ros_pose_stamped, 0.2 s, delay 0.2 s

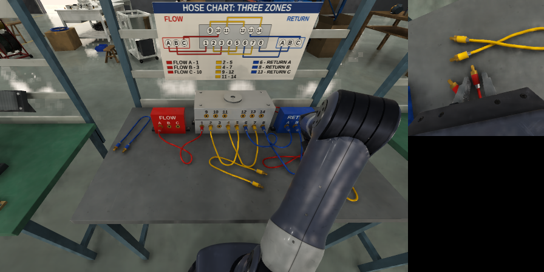R 483 -352 16, -3 -49 -87, -100 5 1, 29. Base. Head 0 44. Camera 23 152 585, 72 0 -69, 0 -100 0
pose: {position: {x: 0.4828, y: -0.3522, z: 0.0158}, orientation: {x: 0.669, y: -0.698, z: 0.171, w: 0.187}}
gripper: {position: 0.0290}
base: {forward: 0.0000, left: 0.0000, turn_left: 0.000}
head: {pan: -0.002, tilt: 0.762}

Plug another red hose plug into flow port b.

pose: {position: {x: 0.4829, y: -0.3522, z: 0.0162}, orientation: {x: 0.669, y: -0.698, z: 0.172, w: 0.187}}
gripper: {position: 0.0000}
base: {forward: -0.0001, left: 0.0000, turn_left: 0.000}
head: {pan: -0.004, tilt: 0.763}
